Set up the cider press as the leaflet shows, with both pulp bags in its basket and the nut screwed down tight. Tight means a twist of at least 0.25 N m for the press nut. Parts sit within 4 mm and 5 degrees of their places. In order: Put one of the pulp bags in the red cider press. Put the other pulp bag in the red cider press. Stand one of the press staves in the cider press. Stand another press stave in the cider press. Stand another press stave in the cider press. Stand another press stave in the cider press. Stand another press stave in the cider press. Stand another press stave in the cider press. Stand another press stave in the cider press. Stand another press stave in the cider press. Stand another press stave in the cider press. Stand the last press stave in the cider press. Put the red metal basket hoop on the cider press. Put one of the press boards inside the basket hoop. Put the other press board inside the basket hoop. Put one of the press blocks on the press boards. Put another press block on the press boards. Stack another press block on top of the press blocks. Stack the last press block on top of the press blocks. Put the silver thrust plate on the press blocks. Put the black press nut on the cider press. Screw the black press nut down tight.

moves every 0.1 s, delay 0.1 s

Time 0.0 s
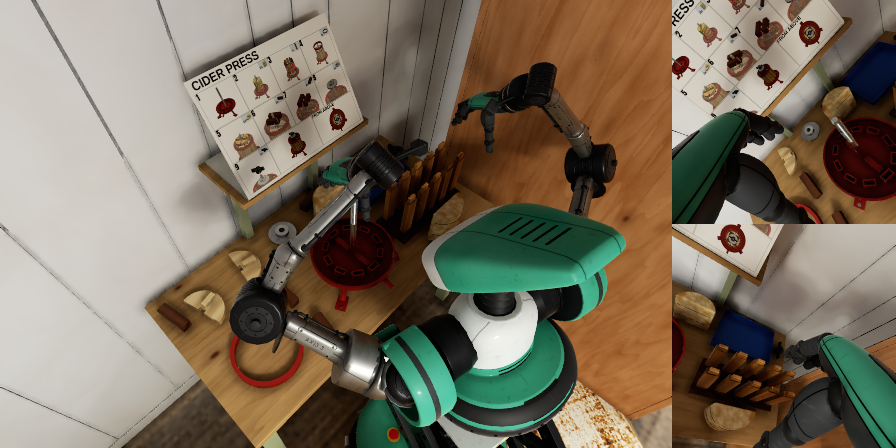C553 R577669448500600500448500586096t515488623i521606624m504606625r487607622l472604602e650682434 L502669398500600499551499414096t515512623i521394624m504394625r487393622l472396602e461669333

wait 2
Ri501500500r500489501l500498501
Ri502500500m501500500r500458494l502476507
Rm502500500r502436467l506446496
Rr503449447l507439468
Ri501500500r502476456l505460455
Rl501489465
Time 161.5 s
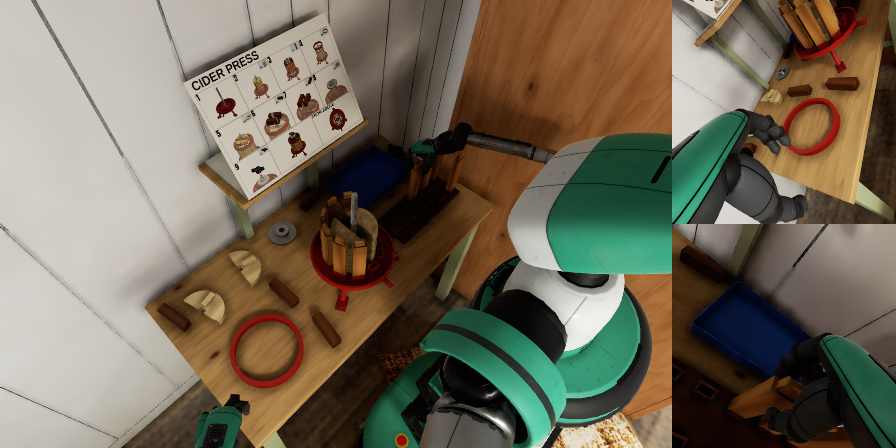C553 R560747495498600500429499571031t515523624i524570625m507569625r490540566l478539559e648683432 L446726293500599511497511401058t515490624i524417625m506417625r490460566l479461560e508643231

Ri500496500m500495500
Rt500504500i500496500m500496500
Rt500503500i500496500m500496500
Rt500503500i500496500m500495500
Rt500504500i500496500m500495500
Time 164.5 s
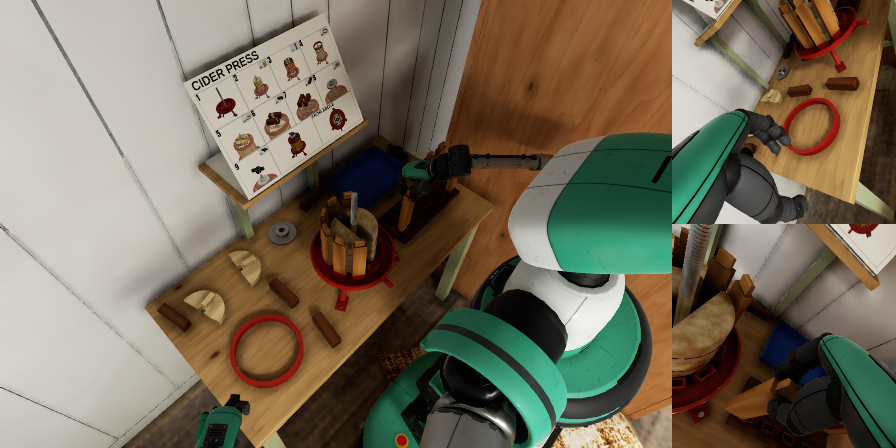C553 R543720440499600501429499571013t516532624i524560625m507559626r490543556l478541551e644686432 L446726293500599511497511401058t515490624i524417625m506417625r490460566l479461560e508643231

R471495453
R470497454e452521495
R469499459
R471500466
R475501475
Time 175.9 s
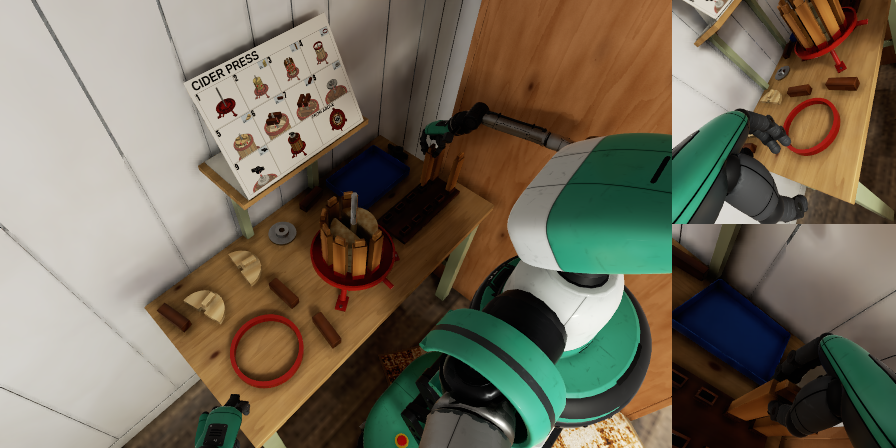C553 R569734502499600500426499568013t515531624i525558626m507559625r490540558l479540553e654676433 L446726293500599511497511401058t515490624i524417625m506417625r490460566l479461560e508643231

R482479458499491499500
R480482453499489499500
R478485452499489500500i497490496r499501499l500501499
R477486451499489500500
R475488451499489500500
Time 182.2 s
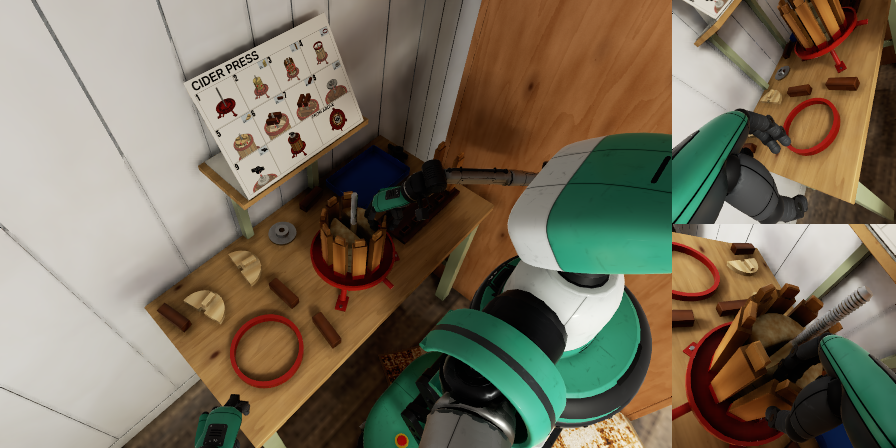C553 R526729424499600497402499518031t515523624i524569626m506569625r490541559l478540554e634692431 L446726293500599511497511401058t515490624i524417625m506417625r490460566l479461560e508643231

R500498500r500499503l500500502
R500492500r500500502l500500502
R500485500r500500502
R500477500r500500502
R500473500r500500502l500500502
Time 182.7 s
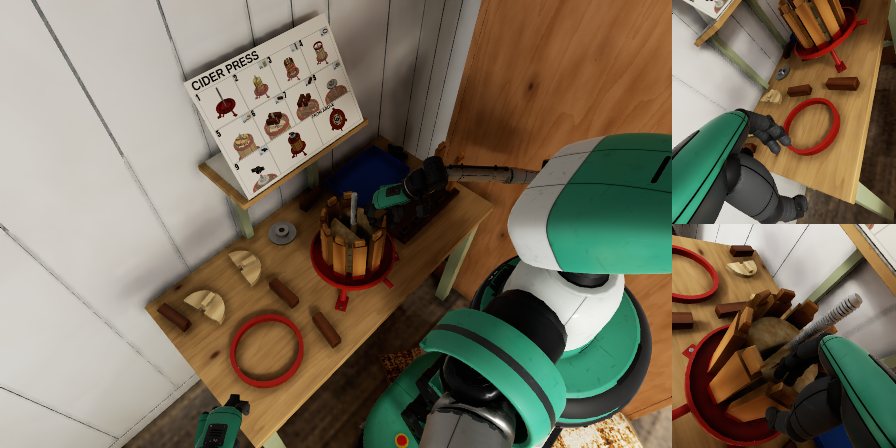C553 R526724424499600497402499518031t515523624i524570626m506570625r490541564l478539558e634691432 L446726293500599511497511401058t515490624i524417625m506417625r490460566l479461560e508643231

R501475502
R503481503500501500500r500499501
R507487509500502500500r500499501l501500501
R512492515500503499500
R519497524500505499500
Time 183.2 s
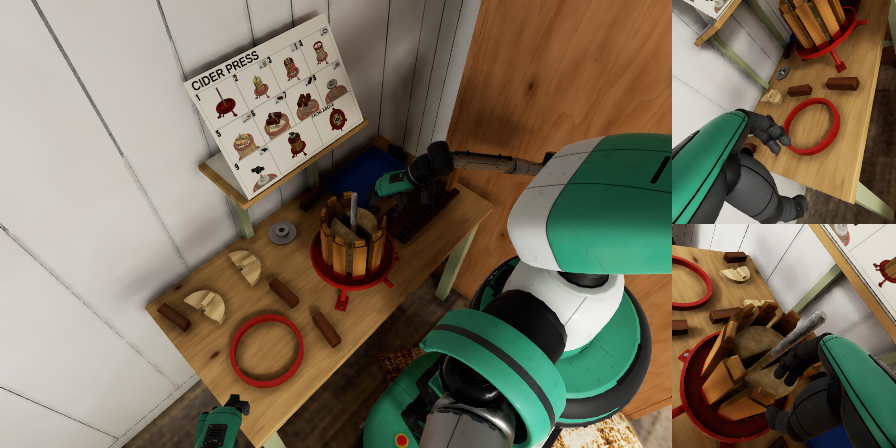C553 R529715428499600497402500521031t515523624i524570626m506570625r490540566l479539560e635687434 L446726293500599511497511401058t515490624i524417625m506417625r490460566l479461560e508643231

R526501532500507500500
R531506539500508500500
R534508541501508500500
R535510542501509499500
R536510543501509499500
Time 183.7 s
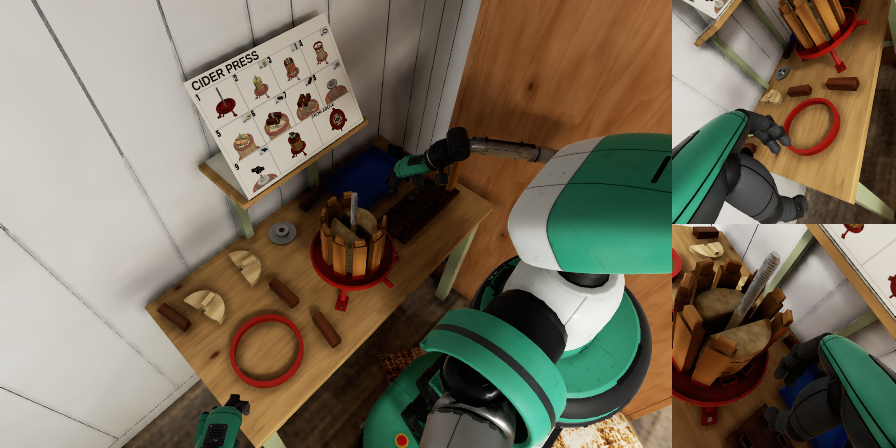C553 R544718446499600498406499534031t515523624i524570626m506570625r490540566l479539560e652678433 L447726293500599511497511401058t515490624i524417625m506417625r490460566l479461560e508643231

R535511542500509499500
R536510542500509500500
R536510541500509500500
R537510542501509499500
R537510541501509499500
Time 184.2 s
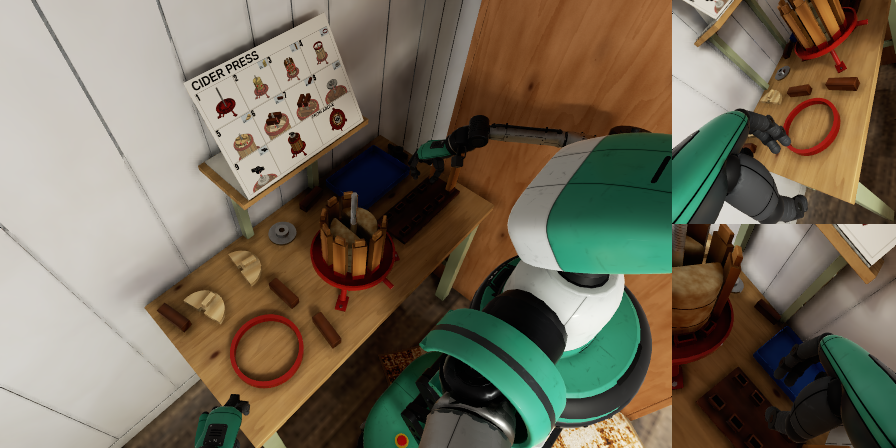C553 R562723468499600498412500548031t515523624i524570626m506570625r490540566l479539560e664665431 L447726293500599511497511401058t515490624i524417625m506417625r490460566l479461560e508643231

R537509541501509499500
R537509541501509500500
R538509541501509500500
R538509540501509499500
R537509540501509499500
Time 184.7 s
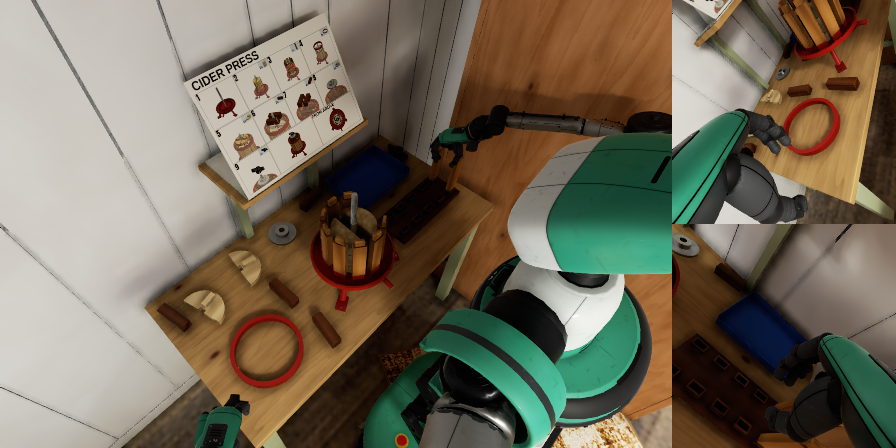C553 R583728491500600500422500563031t515523624i524570626m506570625r490540566l479539560e668656429 L446726293500599511497511401058t515490624i524417625m506417625r490460566l479461560e508643231

R535509537500508499500
R532507533500507500500
R525505525501506500500
R518503518501504500500
R509502509
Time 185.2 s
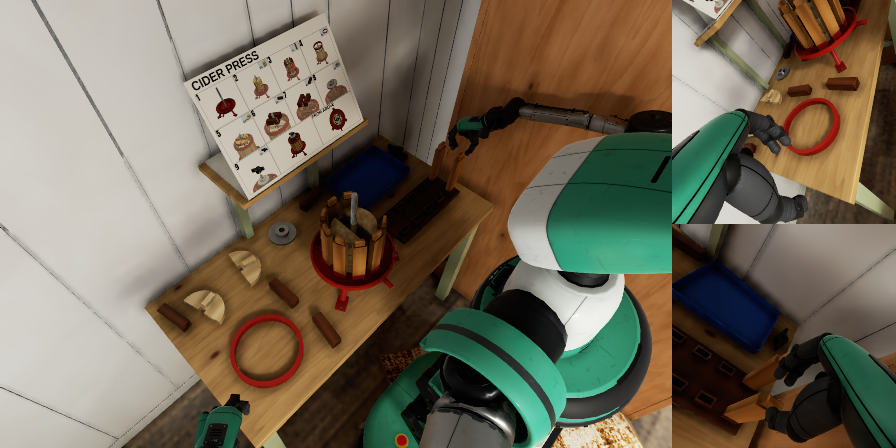C553 R595732504500600500429500570031t515523624i524570626m506570625r490540566l479539560e668656429 L447726293500599511497511401058t515490624i524417625m506417625r490460566l479461560e508643231

hold
hold
R500501500
R500509501500501500500
R499519501
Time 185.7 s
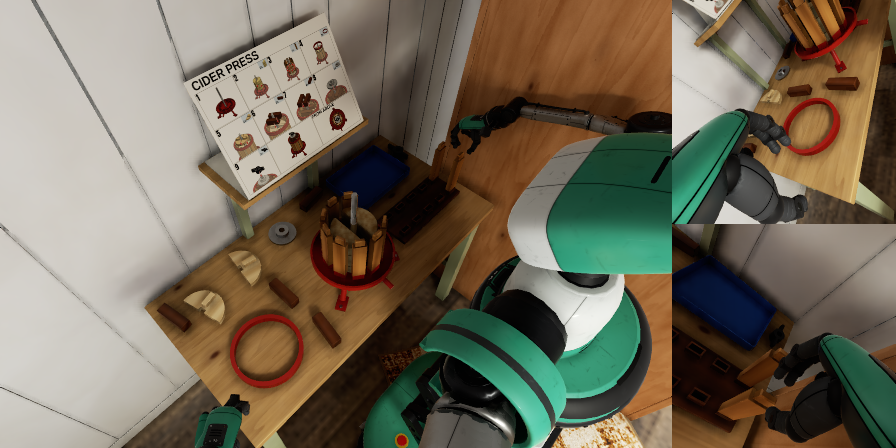C553 R596733505500600500429500571031t515523624i524570626m506570625r490540566l479539560e668657429 L446726293500599511497511401058t515490624i524417625m506417625r490460566l479461560e508643231

R499526501
R500528501
R500526500
R500521500
R500512500500500501500
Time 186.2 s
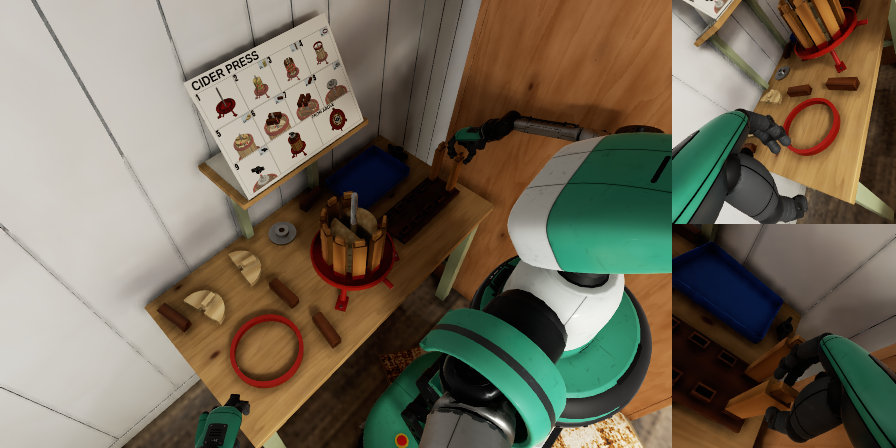C553 R596746505500600500430500571031t515523624i524570626m506570625r490540566l479539560e665667429 L446726293500599511497511401058t515490624i524417625m506417625r490460566l479461560e508643231

hold
R501501500500500500500
hold
R500500500t500503500i500496500m500498500
Rt500505500i500494500m500496500
Ri500494500m500496500
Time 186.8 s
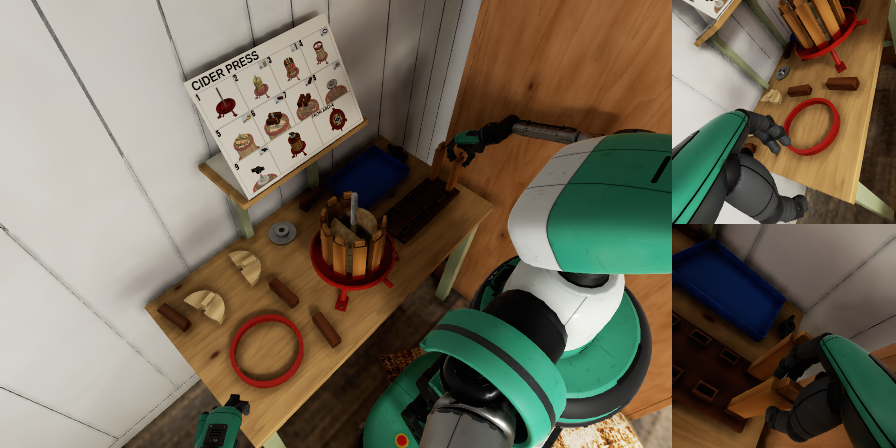C553 R596747505499600500429500571027t515526624i524567626m506568625r490540566l479539560e665668429 L446726293500599511497511401058t515490624i524417625m506417625r490460566l479461560e508643231

Rt500504500i500494500m500496500
Rt500504500i500494500m500496500
Rt500504500i500494500m500496500
Rt500504500i500493499m500495500
Rt500499500i500499499m500495500
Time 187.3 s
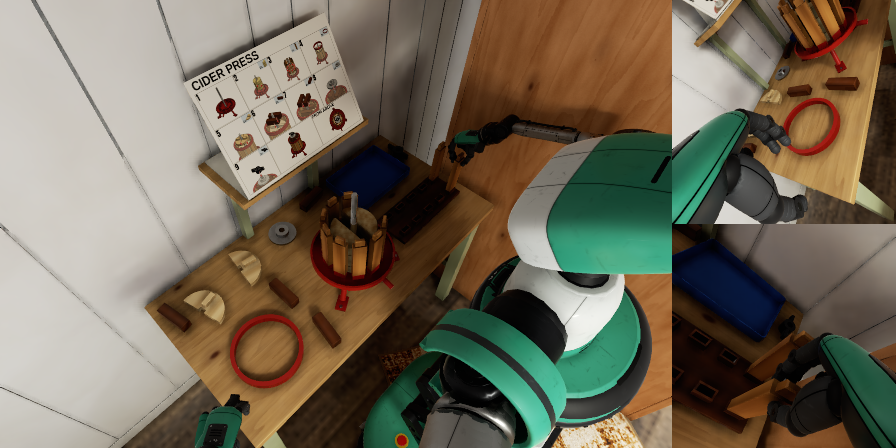C553 R596747505499600500429500571016t515530625i524560626m506562625r490540566l479539560e665668429 L446726293500599511497511401058t515490624i524417625m506417625r490460566l479461560e508643231

Rm500495500
Rt501506499i499496499m500499500
Rt501514496i499493498m500498498r500501498l500500498
Rt502520494i499490497m500495497r500500497
Rt502520494i498490497m499493497l501500497
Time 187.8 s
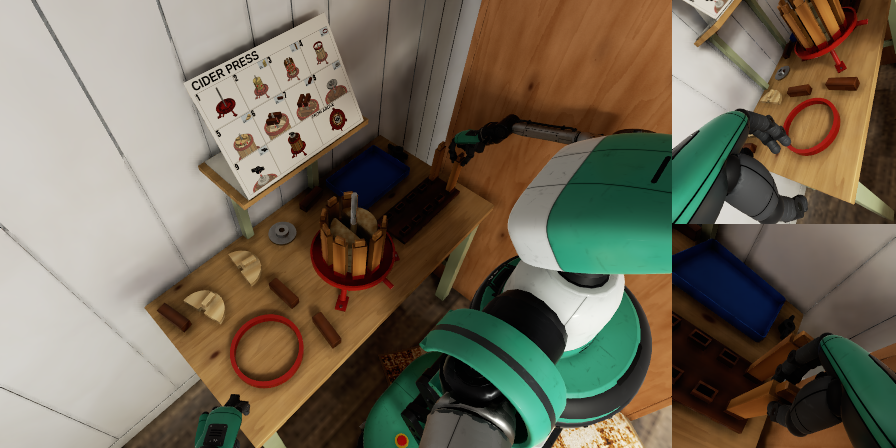C553 R596747505499600500429500571014t515531624i524558626m507560625r490540564l479539558e665668429 L446726293500599511497511401058t515490624i524417625m506417625r490460566l479461560e508643231

R500498500m499492497r500500497
R500491500r500500497l501500497
R500483500t502518494i498489496r500500497
R499479499r500500497l500500498
R498479497500499500500r500500497l500500498
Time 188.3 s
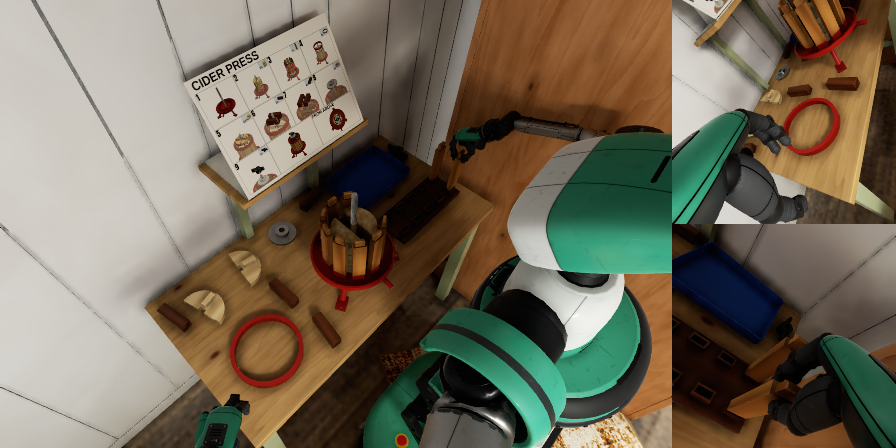C553 R596742505499600500429499571013t515531624i524558626m506560625r490540560l479539555e666664429 L446726293500599511497511401058t515490624i524417625m506417625r490460566l479461560e508643231

R493481492500496500500
R485484486500492500500r500501498l500501498
R475487477499487500500
R468490470499484500500
R463492465500481500500r499501499l500501499
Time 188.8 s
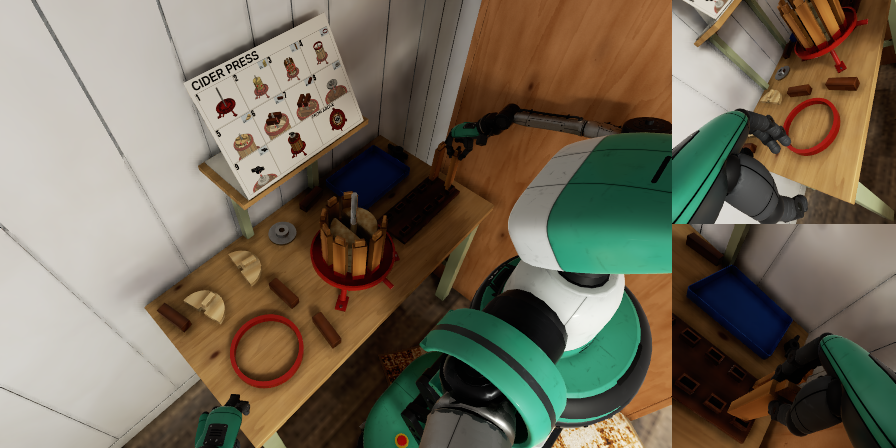C553 R587734496499600500419500558013t514531624i524558626m506560625r491541558l479540552e667661430 L447726293500599511497511401058t515490624i524417625m506417625r490460566l479461560e508643231

R460493462500480500500
R460493461500479500500e490514504
R460493462500479500500r500501499l500501499e488517504
R460492462500479500500e485519505
R460491462499480500500
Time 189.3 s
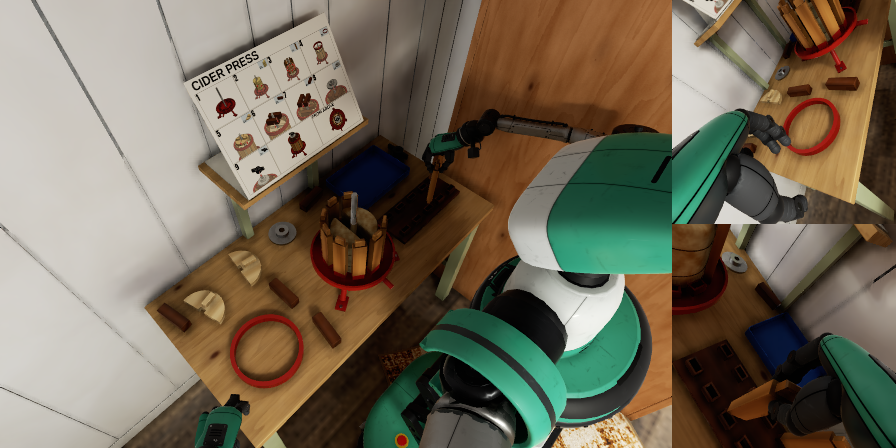C553 R564730475500600500402500522013t514531624i524558626m506560625r490542556l478542551e662668431 L447726293500599511497511401058t515490624i524417625m506417625r490460566l479461560e508643231

R460490462499480500500
R460489462500480500500
R460488461500479500500
R460487462500479500500
R460488462500480500500
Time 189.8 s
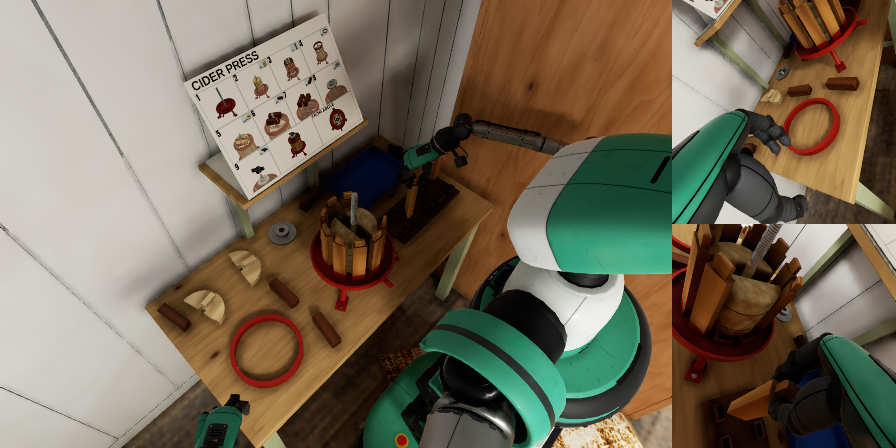C553 R546725457500600500401500489013t514531624i524558626m506560625r490542556l478542551e649679434 L446726293500599511497511401058t515490624i524417625m506417625r490460566l479461560e508643231

R460488463500480500500
R462489464499481500500
R466489467499483500500
R474492474500486500500
R481494482500490500500
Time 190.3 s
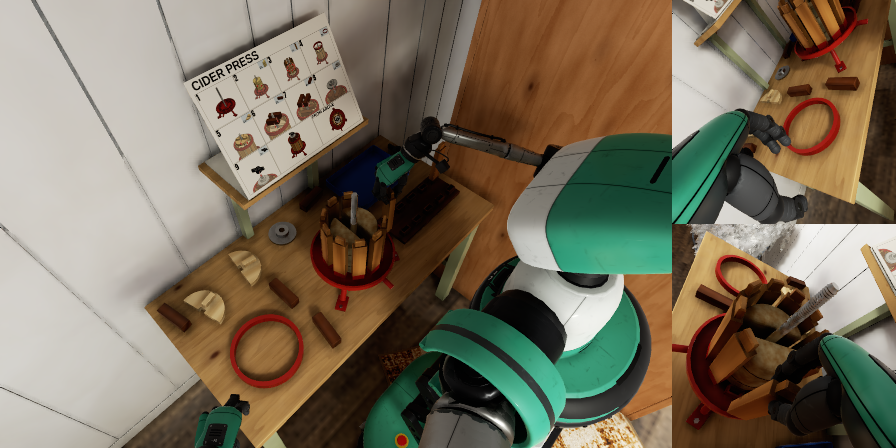C553 R528720440501600501409501459013t514531624i524558626m506560625r490542556l478542551e630686436 L446726293500599511497511401058t515490624i524417625m506417625r490460566l479461560e508643231

R491497491500495500500
R497498497
Rt503517495i498488496r500501500
hold
R500500500500501501500
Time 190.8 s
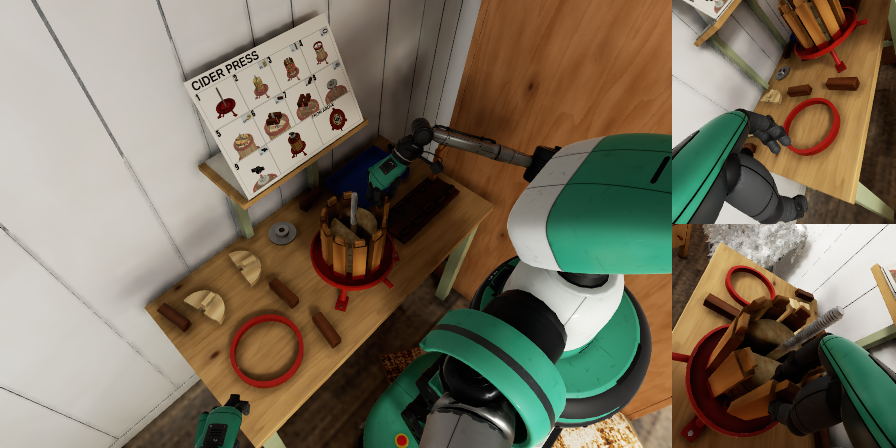C553 R526719438501600501411501455013t514531625i524558626m506560625r490543556l478542551e627686436 L447726293500599511497511401058t515490624i524417625m506417625r490460566l479461560e508643231

R497506498499504501500
R494511496497506502500
R495509496
R498503499499502501500
hold
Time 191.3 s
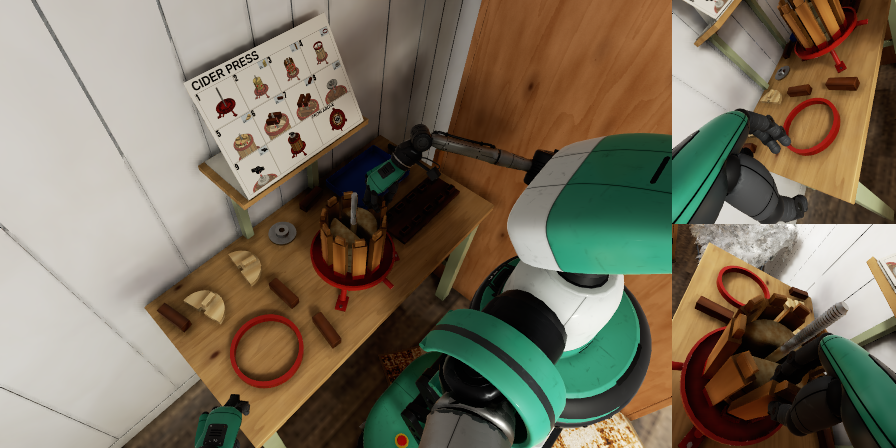C553 R524722436498600498408498460013t514531625i525557626m506559625r490543556l478542551e627688435 L446726293500599511497511401058t515490624i524417625m506417625r490460566l479461560e508643231

hold
hold
R500500501500501499500
R500500501500502498500
R499502500
R500503500
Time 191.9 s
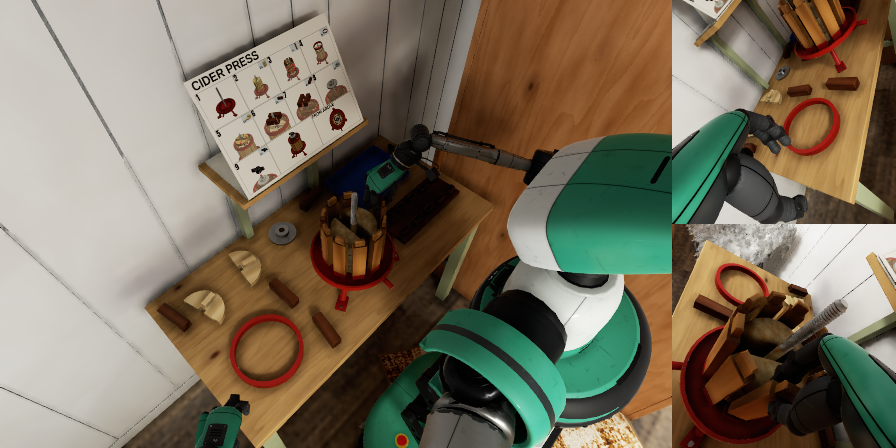C553 R524723437500600498407499462013t514531625i525557626m506559625r490543556l478542551e627688435 L446726293500599511497511401058t515490624i524417625m506417625r490460566l479461560e508643231

R500504500
R500504500
R500505499
R500505500
R500506500
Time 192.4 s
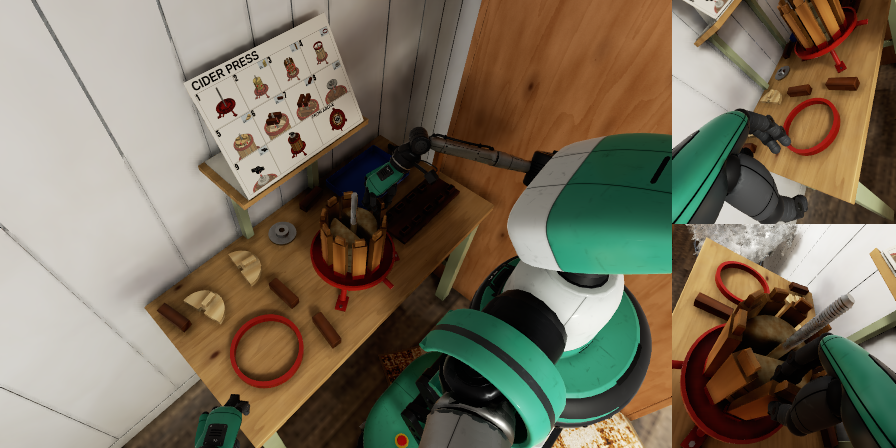C553 R524726437500600498407499462013t514531625i525557626m506559625r490543556l478542551e627689434 L446726293500599511497511401058t515490624i524417625m506417625r490460566l479461560e508643231

R500506500t504518495i497488495m500493497
R500506500
R500505500
R500505500
R501505499
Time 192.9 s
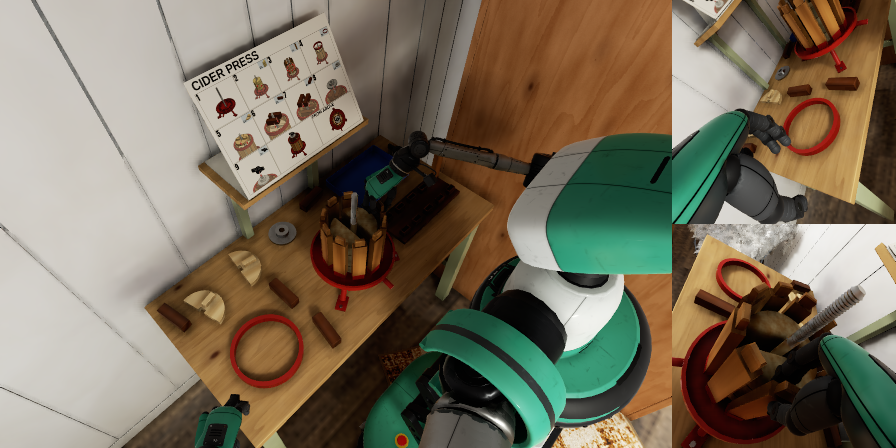C553 R524729437500600498407499462013t515530625i524557626m507559625r490543556l478542551e627690434 L446726293500599511497511401058t515490624i524417625m506417625r490460566l479461560e508643231

hold
R501502500
R500500500
hold
R500500500
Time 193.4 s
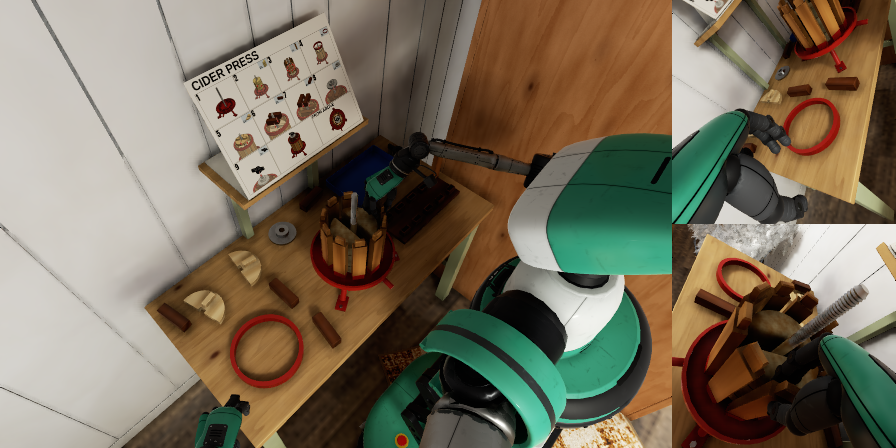C553 R524729436500600498407499462013t515530625i524557626m507559625r490543556l478542551e627690433 L446726293500599511497511401058t515490624i524417625m506417625r490460566l479461560e508643231

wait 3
Rt502511497i498493497m500497498
Rt500502500i500499500m500499500
Rt500499500i500501500m500501500
Rt500498500i500501500m500501500
Rt500498500i500502500m500502500
Rt500498500i500502500m500503500
Rt500494500i500509500m500507500r500499502l500499502
Rt501495500i500510500m500508500r500497504l500499503
Rt501497499r500498506l501498506
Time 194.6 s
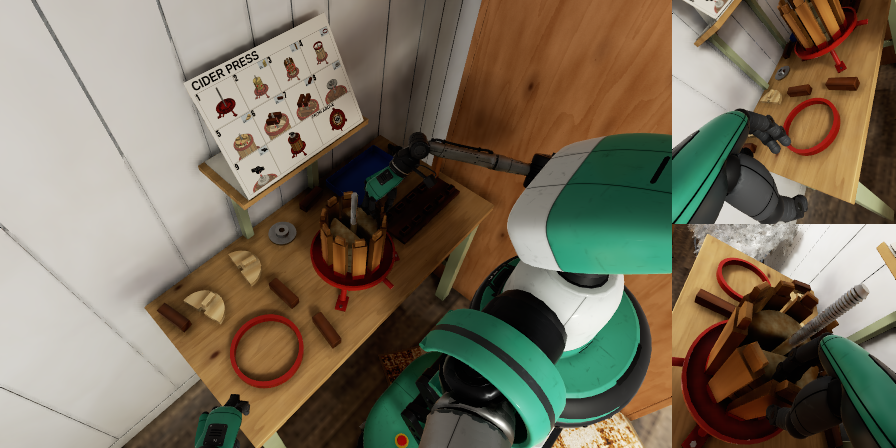C553 R524729436500600498407499462028t515523625i524566626m507567625r490541558l478541552e627690433 L446726293500599511497511401058t515490624i524417625m506417625r490460566l479461560e508643231

Rt500500499r500499503l500499504
Rr500500502l500500502
Rr500500502l500500502
R500497501
R500489500r500500502
R500481500r500500502l500500501
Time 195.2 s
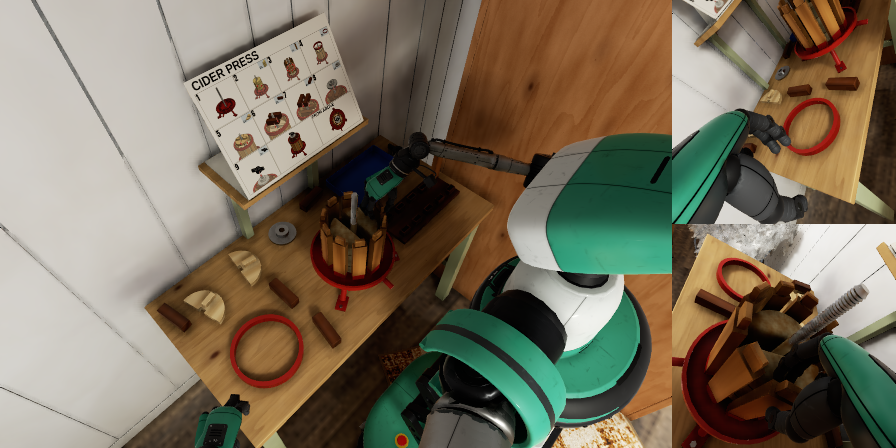C553 R524728437500600498407499462032t515523624i524570626m507570625r490540563l478540558e627689434 L446726293500599511497511401058t515490624i524417625m506417625r490460566l479461560e508643231

R500474500r500500502
R501472501r500500502
R502476502500501500500l501499501
R505483507500503500500
R510490514500506500500
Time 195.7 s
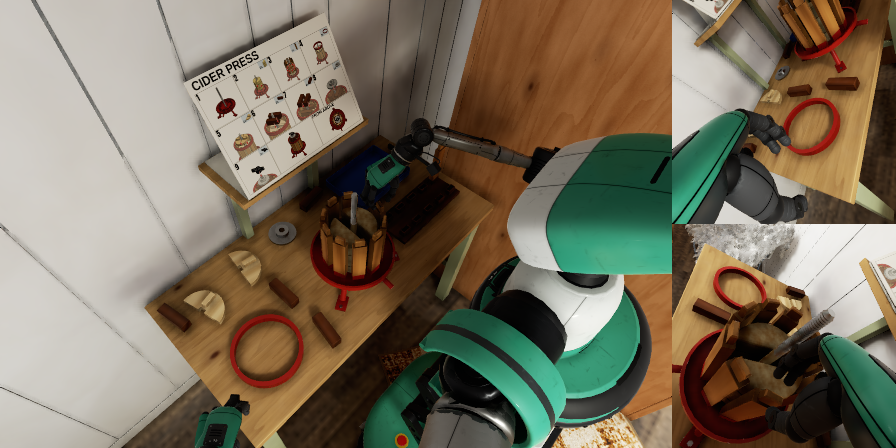C553 R524716437500600498407499463032t515523624i524570626m507570625r490540566l479539559e627686436 L446726293500599511497511401058t515490624i524417625m506417625r490460566l479461560e508643231

R516496522500509500500
R523502532500513500500
R529507539500516500500
R532511544500518500500
R533513545500519500500
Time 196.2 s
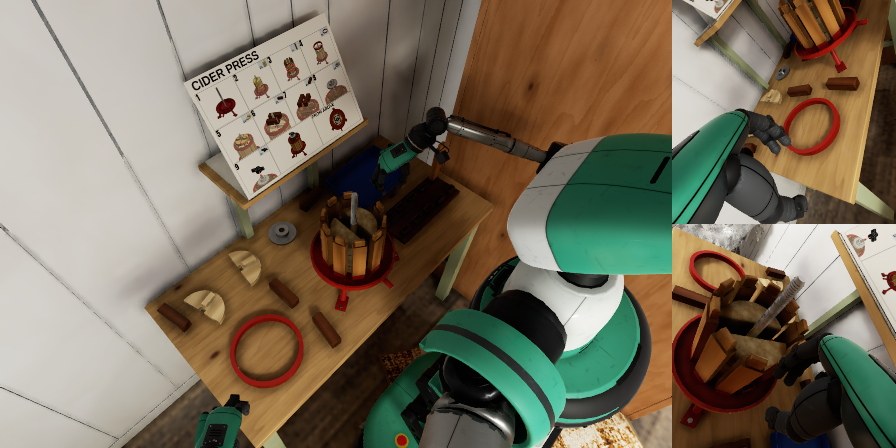C553 R536717454499600498401499486032t515523624i524570626m507570625r490540566l479539559e639683436 L446726293500599511497511401058t515490624i524417625m506417625r490460566l479461560e508643231

R533513545501519500500
R533513545501519499500
R533512546501519499500
R533512546501519499500
R534511546501519500500
